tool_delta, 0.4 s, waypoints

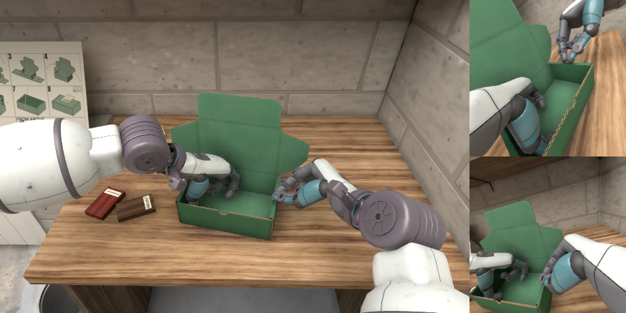R 96 473 429, -67 69 27, 30 -8 95, 0, tips 30 50 151, 26 69 153, 9 54 92. L -47 551 470, 9 99 -8, -74 1 -67, 38, tips 23 -16 137, 23 -96 141, 8 -54 93. Base. Camera 1379, -1 65 76, 100 1 0

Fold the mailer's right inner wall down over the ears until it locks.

R487498521502498501524t479475503i496516503m500501501 L498502518496500499517t502510501i498488504m500500501 B500500500
